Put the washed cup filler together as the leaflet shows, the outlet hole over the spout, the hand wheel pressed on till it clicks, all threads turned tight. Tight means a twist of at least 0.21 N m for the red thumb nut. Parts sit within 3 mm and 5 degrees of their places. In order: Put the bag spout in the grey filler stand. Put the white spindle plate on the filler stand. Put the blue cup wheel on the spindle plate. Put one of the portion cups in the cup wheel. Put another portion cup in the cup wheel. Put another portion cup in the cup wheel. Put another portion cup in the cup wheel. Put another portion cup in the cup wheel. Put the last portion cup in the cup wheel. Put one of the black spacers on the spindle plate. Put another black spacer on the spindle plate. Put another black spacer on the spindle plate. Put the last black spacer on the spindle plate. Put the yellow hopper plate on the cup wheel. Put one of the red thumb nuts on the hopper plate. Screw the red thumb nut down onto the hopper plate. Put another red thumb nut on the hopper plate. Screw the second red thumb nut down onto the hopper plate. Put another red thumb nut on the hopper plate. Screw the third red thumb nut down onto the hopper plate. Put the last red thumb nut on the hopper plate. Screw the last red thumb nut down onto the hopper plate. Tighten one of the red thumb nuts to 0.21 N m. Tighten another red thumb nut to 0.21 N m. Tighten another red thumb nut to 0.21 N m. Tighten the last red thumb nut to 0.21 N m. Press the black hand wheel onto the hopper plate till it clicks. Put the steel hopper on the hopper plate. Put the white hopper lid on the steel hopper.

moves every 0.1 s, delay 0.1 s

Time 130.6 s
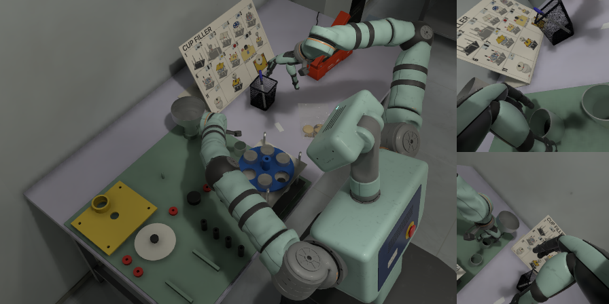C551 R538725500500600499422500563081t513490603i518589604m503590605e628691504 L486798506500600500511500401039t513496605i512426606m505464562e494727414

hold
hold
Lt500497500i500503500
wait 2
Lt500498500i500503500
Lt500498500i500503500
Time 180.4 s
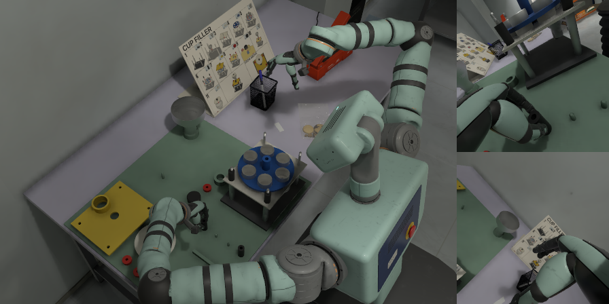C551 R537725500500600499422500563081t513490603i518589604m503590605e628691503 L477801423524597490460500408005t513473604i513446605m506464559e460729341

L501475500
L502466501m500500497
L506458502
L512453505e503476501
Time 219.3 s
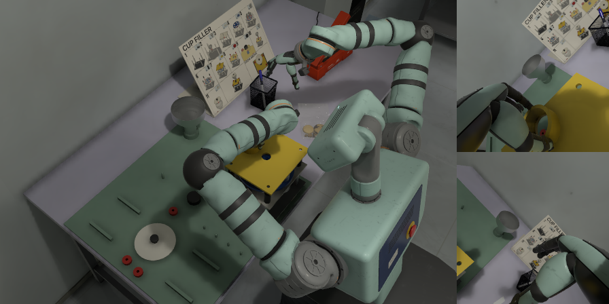C551 R538725500500600499422500563081t513490603i518589604m503590605e628691503 L514753465501600500578500438033t511492604i511431605m505462552e484695394

L501502500
L500503498500500499500
L500504498
L501503498
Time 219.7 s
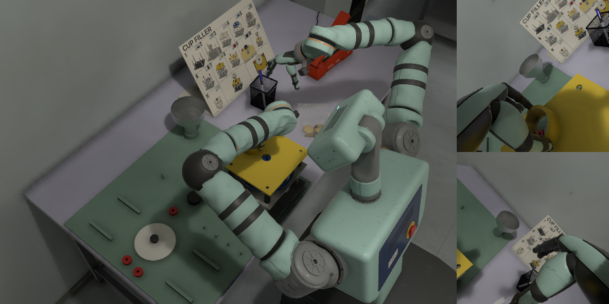C551 R538725500500600499422500563081t513490603i518589604m503590605e628691503 L514756466502600500578499438033t510492604i511431605m505462552e483697395

L501503498
L500504499
L500505499
L500498498500500500500
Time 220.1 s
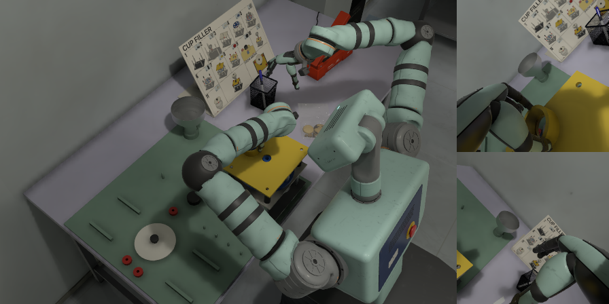C551 R538725500500600499422500563081t513490603i518589604m503590605e628690503 L514757466503600500578498438032t508492604i511431605m505462552e483698395

L501496498
L501498499
hold
Lt505467492i506534490
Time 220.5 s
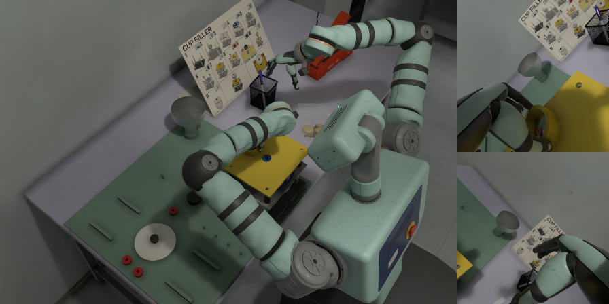C551 R538725500500600499422500563081t513490603i518589604m503590605e628691503 L514757466503600500578497438032t509491604i511431605m505462552e483697395

hold
hold
L501497499
L501495500
L501494500
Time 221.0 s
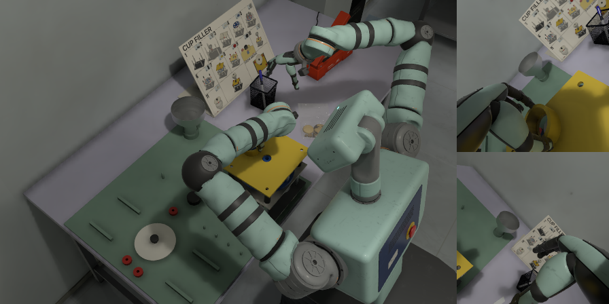C551 R537724500500600499422500562081t513490603i518589604m503590605e628691503 L514756465503600500578497438032t511491604i515431606m505462552e483697395

L501493500501501501500
L501492500
L501492500
Lt504466492i501532491
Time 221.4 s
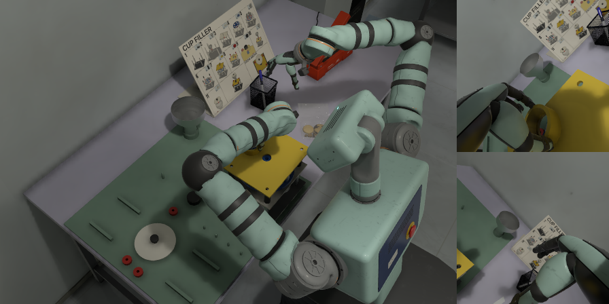C551 R537724500500600499422500563081t513490603i518589604m503590605e628691503 L514755465502600500578498438032t511492604i515432606m505462552e484696395

hold
hold
hold
hold
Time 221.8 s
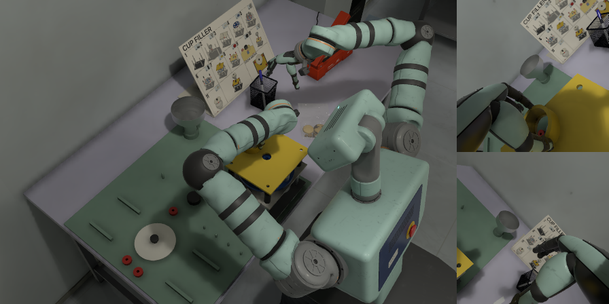C551 R538725500500600499422500563081t513490603i518589604m503590605e628691503 L514754466502600500578499437032t511492604i512432605m505462552e484696395

hold
hold
hold
hold
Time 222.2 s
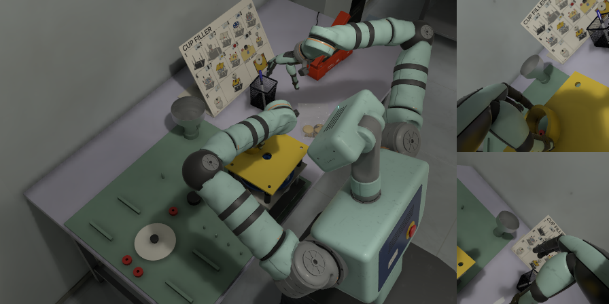C551 R537725500500600499422500563081t513490603i518589604m503590605e628691503 L514754466502600501578499437033t512492605i512432605m505462552e484696394

L501498498499500501500
L501498499497501502500
L501499499497502502500
L501501499
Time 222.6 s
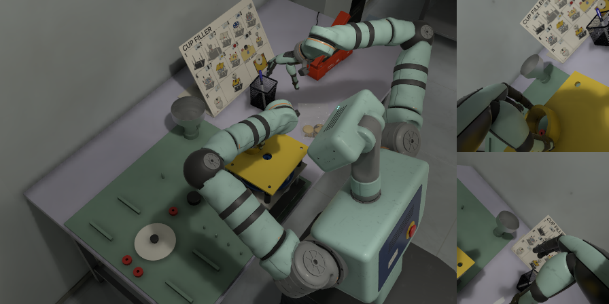C551 R537725500500600499422500563081t513490603i518589604m503590605e628691503 L514754466500600498578499437033t512492605i512432605m505462552e485695395

L501502499
L500503498
L500503498
L500503499
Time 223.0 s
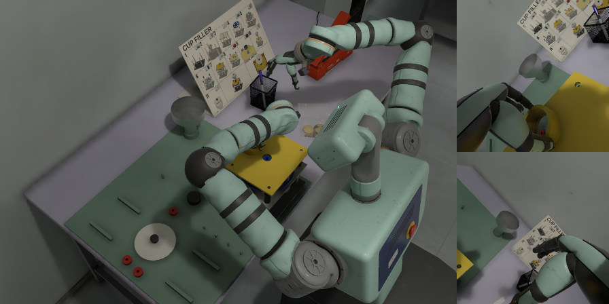C551 R538725500500600499422500563081t513490603i518589604m503590605e628691503 L515756466499600497577499436033t512492605i512432605m505462552e485696396

L500503499
L500503498
L501503498
L501503498
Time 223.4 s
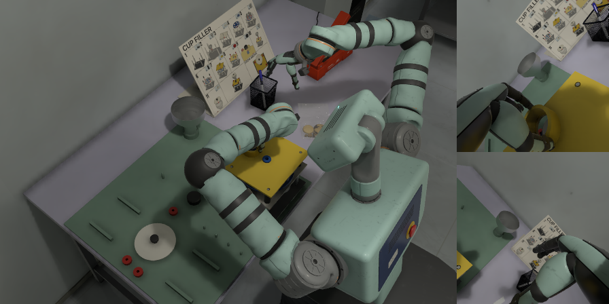C551 R538725500500600499422500563081t513490603i518589604m503590605e628691503 L514758466499600497577499436033t512492605i512432605m505462552e484698396

L500502499
L500500499500499500500
L500499499
L500498498
